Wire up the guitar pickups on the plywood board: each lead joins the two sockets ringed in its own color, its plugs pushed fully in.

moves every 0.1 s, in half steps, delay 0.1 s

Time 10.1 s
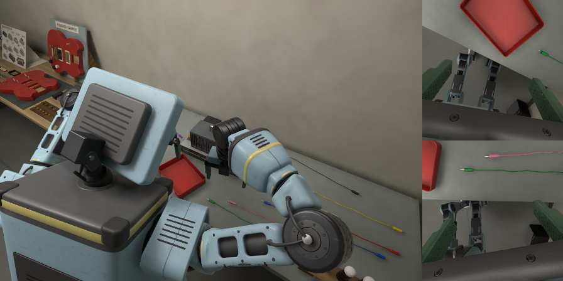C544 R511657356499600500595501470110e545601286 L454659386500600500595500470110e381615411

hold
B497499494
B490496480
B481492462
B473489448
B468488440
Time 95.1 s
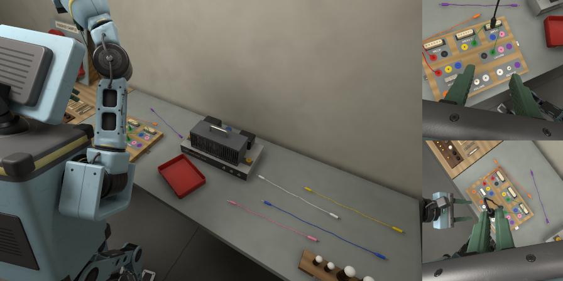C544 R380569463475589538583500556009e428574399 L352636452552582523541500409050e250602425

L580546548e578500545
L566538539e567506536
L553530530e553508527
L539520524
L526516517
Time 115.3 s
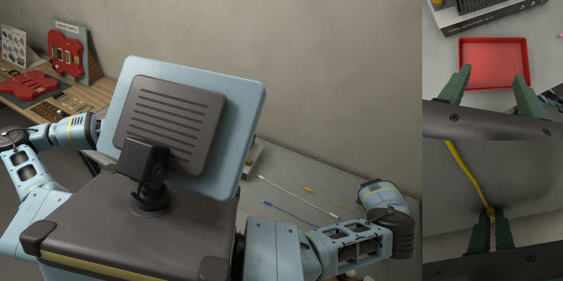C544 R682718339560570460554501584009e611641306 L448673403552582523540500409060e345624367

hold
hold
R501502501500500500500
hold
hold
hold
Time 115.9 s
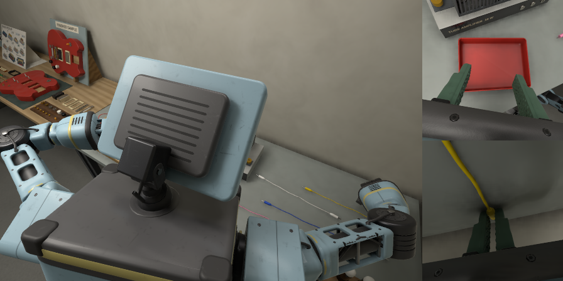C544 R682718340560570460554501584009e611641306 L448673403552582523540500409060e346624367

R500500500
hold
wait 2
R500500500500500500513
hold
hold
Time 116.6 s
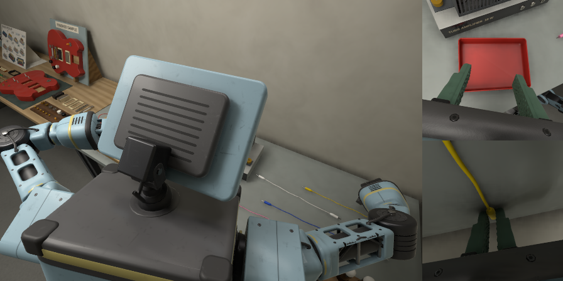C544 R682718340560570461554501584019e611641306 L448673403552582523540500409060e345624367

hold
hold
R500502503501498501500
R500500506503498500538
R498490504503498500500
R497476503
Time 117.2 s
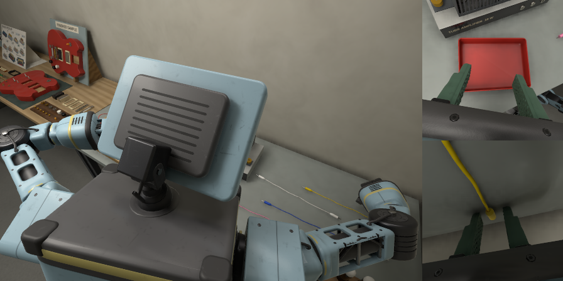C544 R682718340560570462553500585037e611641306 L448673403552582523540500409060e346624367

R494470500
R494470500
R496482498
hold
R500500500
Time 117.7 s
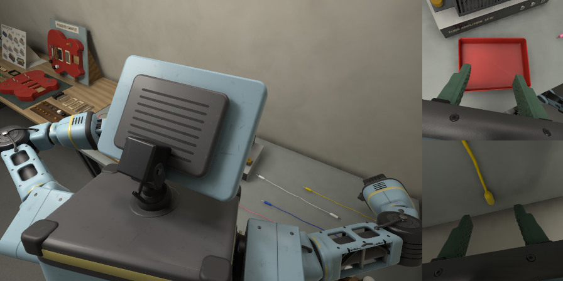C544 R681711340560571462553500585060e612638302 L448673403552582523540500409060e346624367

hold
R500500500500500500462
R500504500
R500510497
R500512497
R501512499
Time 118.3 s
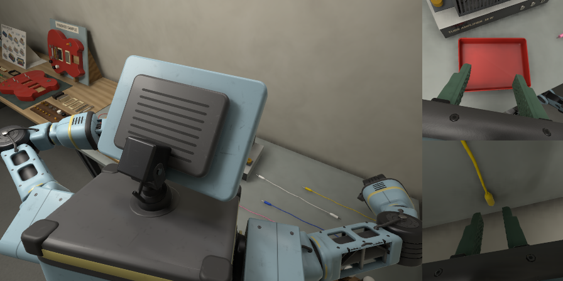C544 R681712340560571462553500585022e612638302 L448673403552582523540500409060e345624367

R501512499
R501512499
R501512499
R501510499
R504510499
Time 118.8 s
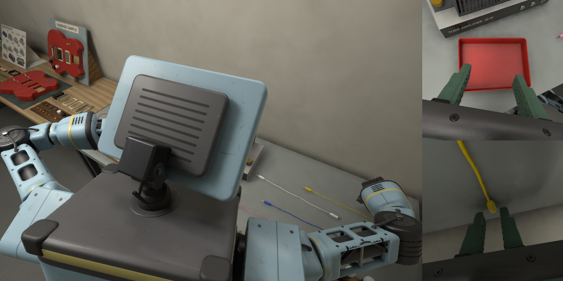C544 R681715340560571462553500585022e612640303 L448673403552582523540500409060e346624367

R503512500
R503512500
R503512500
R501512501
R500500500
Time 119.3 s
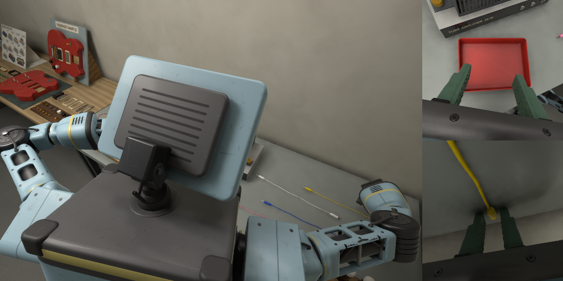C544 R682718339560570462553500585022e611641305 L448673403552582523540500409060e346624367

hold
hold
hold
hold
hold
R499500501500500500478
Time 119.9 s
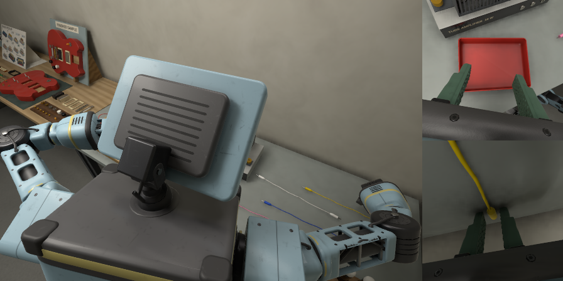C544 R682718339560571462553500585022e611641304 L448673403552582523540500409060e346624367

hold
hold
hold
hold
hold
R497466500 L501498499
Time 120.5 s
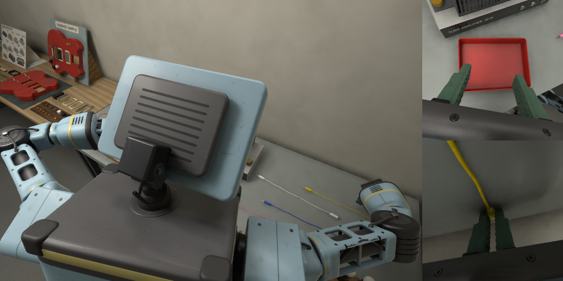C544 R682718340560571462553500585009e611641304 L448673403552582523540500409060e346624367

R490428501501500501500 L501496499
R477408505507500504500 L502492496
R461406508512502510500 L502494496
R444402516521504516500 L502494496
R430398524525506521500 L503494497
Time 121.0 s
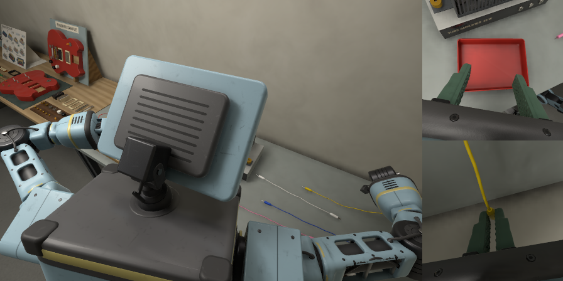C544 R675698341556576467554497584009e613635294 L449672402552582523540500409060e346623367

R421396527526506522500 L503492497
R418394527526506525500 L502492496
R420394525527508526500 L502492496
R418394527527508526500 L503490497
R418394527527508526500 L504490496
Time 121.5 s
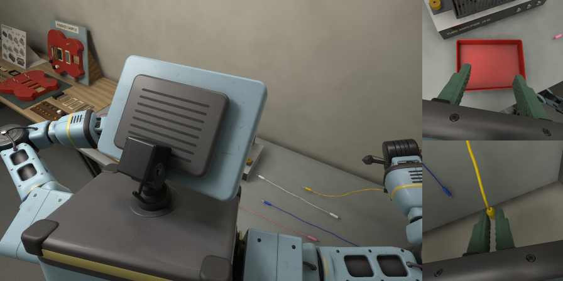C544 R655670349536592486561488578009e614631283 L450670401552582523541500409060e346623367

R417394528526508528500 L503490494
R414398531524508529500 L503490494
R410400532523508528500e498468518 L503490494e499498501
R401406535522506526500 L504490496e504490502
R394414536520506525500 L503488494e503488500
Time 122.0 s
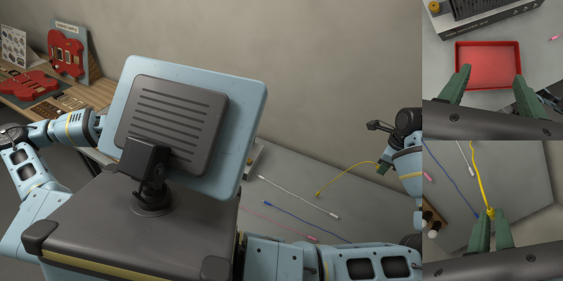C544 R634645356515599506569485571009e613625285 L450667400552582523540500409060e346622367

R388430538518506522500 L504488493e501496501
R382440541516506520500 L504486493e501498501
R377452544514504517500 L504488493e500492500
R374464546511504515500 L506488495
R372470545509504513500 L504488496
